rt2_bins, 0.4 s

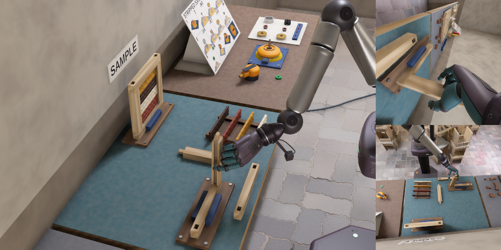R 549 332 985, 87 -3 -48, 4 100 2, 40, tips 15 8 125, 15 84 125, 6 43 74, -10 40 66, -22 38 58. Base. Camera 221 1467 1999, 29 -75 -60, -94 -34 -2

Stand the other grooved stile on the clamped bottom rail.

0 108 128 139 128 128 128 150 128 128 128 128 128 128 128 128 128 128 128 128 128 128 128 128 128 128
